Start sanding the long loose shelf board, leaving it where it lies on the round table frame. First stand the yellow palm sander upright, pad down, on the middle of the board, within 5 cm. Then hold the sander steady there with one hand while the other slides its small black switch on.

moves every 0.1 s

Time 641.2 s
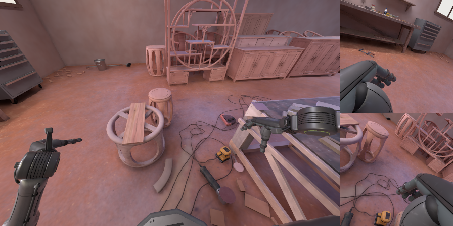C539 R603613339500600500488500599114t518487647i525624648m505625649r485625645l467623622e663524259 L370611338495561579600502505114t518513647i525376648m505376649r485375645l467377622e371642245

R500498499 L500499499
R502497501500501500500
R505494506501503500500
R510487514502506499500e502505499
R516478523503510499500e504515500
R522469532503513500500e505522502 L499500499
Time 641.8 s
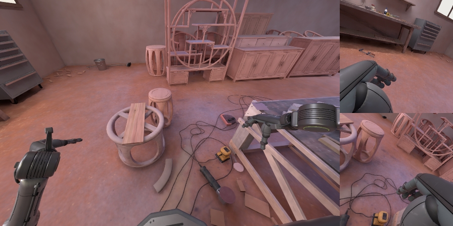C539 R605610343501600501494499600114t518487647i525624648m505625649r485625645l467623622e663526259 L370611338495562579600502505114t518513647i525376648m505376649r485375645l467377622e371642246

R526462538503516501500e506533506
R527457541502517502500
R525454541502518504500
R521453541501516506500
R515454540500514508500
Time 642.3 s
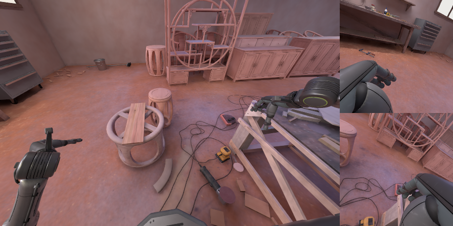C539 R616594360497600504517496598114t518487647i525624648m505625649r485625645l467623622e666540263 L370611337495562579600502504114t518513647i525376648m505376649r485375645l467377622e371642245

R511455540499512510500
R506458541499511511500
R503460544499511512500
R500464548499512512500
R497467554498513513500
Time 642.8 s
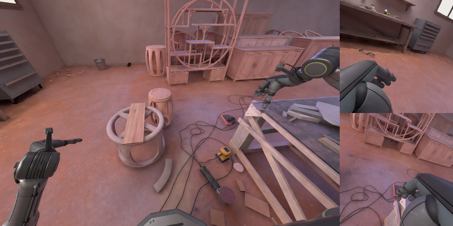C539 R619578375484599505532501595114t518487647i525624648m505625649r485625645l467623622e660560283 L370611337495562579600502505114t518513647i525376648m505376649r485375645l467377622e371642245

R494474558498514513500
R490482561497516512500
R487493560497519511500
R484503558496521509500
R483512553496522507500
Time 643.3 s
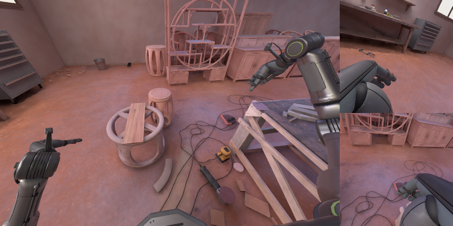C539 R615570401466594506553513584114t518487647i525624648m505625649r485625645l467623622e641571313 L370611337495562579600502505114t518513647i525376648m505376649r485375645l467377622e371642245

R483519548495523504500
R483526542495524502500
R484531536496525500500
R485536530496525499500
R487538526497525498500
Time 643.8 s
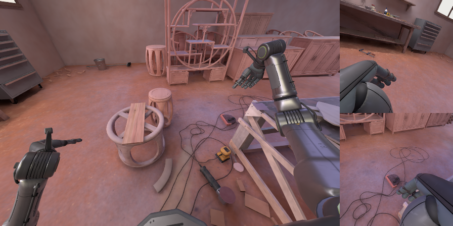C539 R609580418464593511576522561114t518487647i525624648m505625649r485625645l467623622e620578330 L370611337495562579600502505114t518513647i525376648m505376649r485375645l467377622e371642245

R489541521498525496500
R491543516499525495500 L500499500
R493545511500525494500
R495546508500525494500
R497547504502525493500
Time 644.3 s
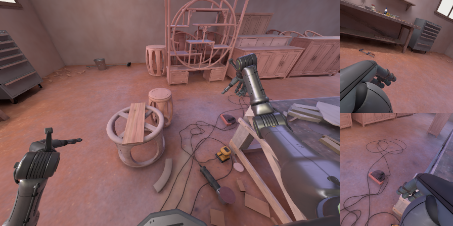C539 R606598426474595519593519532114t518487647i525624648m505625649r485625645l467623622e606588335 L370611337495562579600502505114t518513647i525376648m505376649r485375645l467377622e371642245

R499547500503524492500
R500547495504523492500
R502546492505523491500
R503545489507523491500
R504544486508522491500
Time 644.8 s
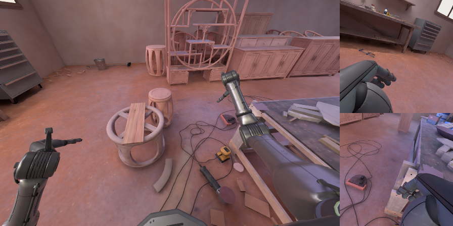C539 R607617425493595530600508500114t518487647i525624648m505625649r485625645l467623622e595602332 L370611337495562579600502505114t518513647i525376648m505376649r485375645l467377622e371642245

R505544483509521491500
R506543479510521491500
R508542475512520491500
R508540472513520491500
R509539470514519492500
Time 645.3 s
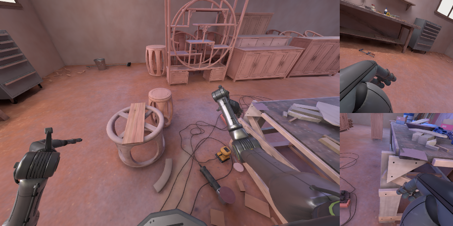C539 R611634417515589543596497472114t518487647i525624648m505625649r485625645l467623622e589619323 L370611337495562579600502505114t518513647i525376648m505376649r485375645l467377622e371642245

R509537467514518492500
R509535464515517492500
R510533461515517491500
R510530459516517491500
R510528456517516491500
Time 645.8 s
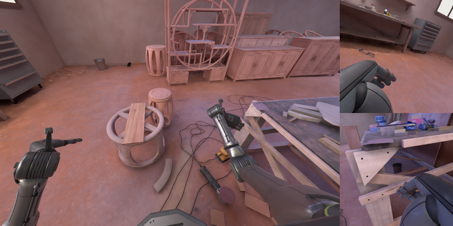C539 R615648403537576554586495448114t518487647i525624648m505625649r485625645l467623622e585634309 L370611337495562579600502504114t518513647i525376648m505376649r485375645l467377622e371642245

R509525456517514492500
R508521458516513493500
R507516465513510494500
R505511474510508496500
R503506484506505497500
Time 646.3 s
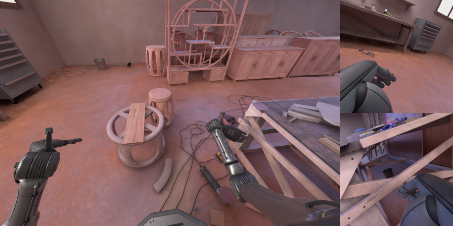C539 R619655388553560560575499434114t518487647i525624648m505625649r485625645l467623622e583645294 L370612337495562579600502505114t518513647i525376648m505376649r485375645l467377622e371642245

hold
R500501496
hold
hold
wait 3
R501500500 L500500499
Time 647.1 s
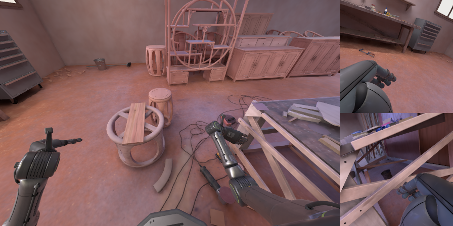C539 R619656386555558560574500433114t518487647i525624648m505625649r485625645l467623622e582646292 L370612337495562579600502505114t518513647i525376648m505376649r485375645l467377622e371642245

R501504500e500505501 L500504499e501506500
R501509500e500511501 L500510499e501511500
R500516499e500518501 L500516499e500518501
R500522499e499523501 L500522500e501523501
R500528499e499526500 L500527499e503528499
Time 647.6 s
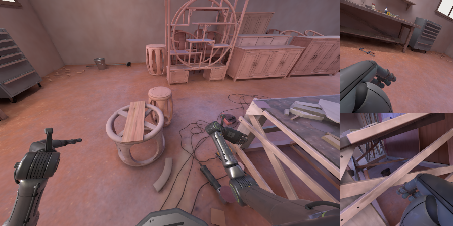C538 R620657388555558561575500433114t518487647i525624648m505625649r485625645l467623622e584646294 L371613337494562579600502506114t518513647i525376648m505376649r485375645l467377622e374642244

R500533500e498528499 L500533500e506532495
R500532500e498528499 L501532499e505532496
R500529500e499528500 L501529499e503530498
R500527499e500528500 L501527499e501529500
R500527499e500528500 L500527499e501528501
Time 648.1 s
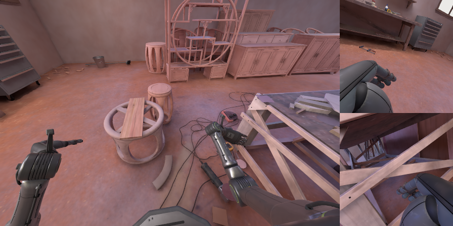C539 R618661390554558561575500434114t518487647i525624648m505625649r485625645l467623622e582649295 L369616338494562579600502506114t518513647i525376648m505376649r485375645l467377622e373645244

R500528499e500528500 L500528500e501529500
R500526500e500528501 L500526500e500528501
R500527500e500528501 L500527500e501528501
R500526500e500528501 L500526499e500528502
R500527500e500528501 L500527499e500529501
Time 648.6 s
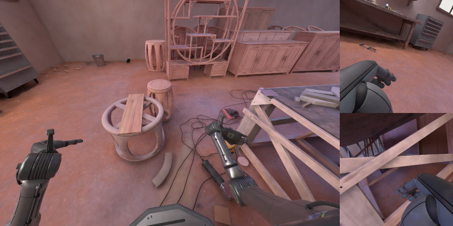C539 R617662388554558561575500434114t518487647i525624648m505625649r485625645l467623622e581650293 L368618334494562579600502507114t518513647i525376648m505376649r485375645l467377622e373646241

R500528500e500528500 L500527499e501529500
R501527500e500528500 L500526500e501528501
R501527499e500527500 L500527500e501528500
R500527499e500527500 L500527500e501528500
R500527499e499527500 L500527499e501528500
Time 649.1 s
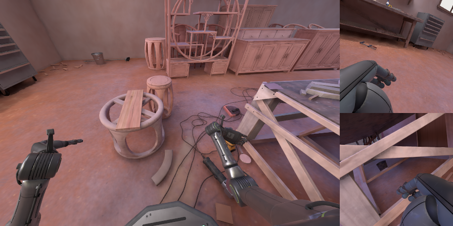C539 R619659388554558561575500434114t518487647i525624648m505625649r485625645l467623622e583648293 L370614334494562579600502506114t518513647i525376648m505376649r485375645l467377622e375644241

R500526500e499527501 L501526499e501528501
R500526500e500527501 L501526499e501528501
R500525500e500527501 L500525500e500528502
R500525500e500528500 L500525500e500527501
R500526500e500527500 L500526500e500527501
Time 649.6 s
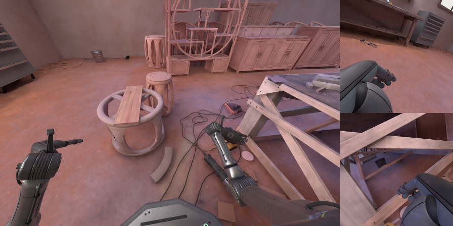C540 R623662389555558561574500433114t518487647i525624648m505625649r485625645l467623622e586650295 L374617339495561579600502505114t518513647i525376648m505376649r485375645l467377622e377646246

R500525500e500527500 L500525499e499527501
R500522500e501527501 L500521499e496524504
R500516499e501522501 L500515499e496519505
Re501514501 L500509500e497512505
hold
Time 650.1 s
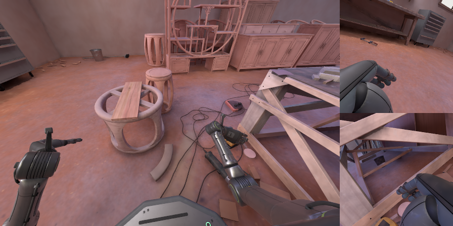C539 R620657392553558562576500435114t518487647i525624648m505625649r485625645l467623622e586647296 L372612333492561579600502508114t518513647i525376648m505376649r485375645l467377622e378642241

R500501500 L500501500
hold
hold
R503503502t500502501i500498501m500498500r500498500l500498501
R507508505t500501500m500499500r500495500l500497502
R513516509t500512503i500493502m500495500
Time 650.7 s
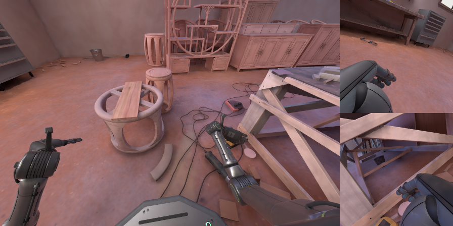C539 R621658393553557562576500435114t518489647i525622649m505623649r485621645l467621624e587647297 L372612333492562578600502508114t518513647i525376648m505376649r485375645l467377622e377642241

R517525513t500503501i500498500m500499500r500499500l500501499
R520535517t500503501r500499500l500499500
R520542519t500510502i500497501m500498501
R517546519t500521503i500491503m500494501
R513545517t500521502i500490502l499504498
